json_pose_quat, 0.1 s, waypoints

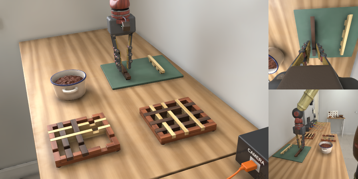R 684 -19 54, -1 0 -100, 96 -28 0, 23. Base. Camera 146 -952 524, 46 75 -47, 84 -55 -5
{"arm": {"position": [0.684, -0.019, 0.054], "rotation": [0.001, -0.801, -0.598, 0.002], "gripper": 0.023}, "base": [0.000, 0.000, 0.000]}

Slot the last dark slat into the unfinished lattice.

{"arm": {"position": [0.685, -0.019, 0.042], "rotation": [-0.002, -0.799, -0.602, -0.002], "gripper": 0.009}}
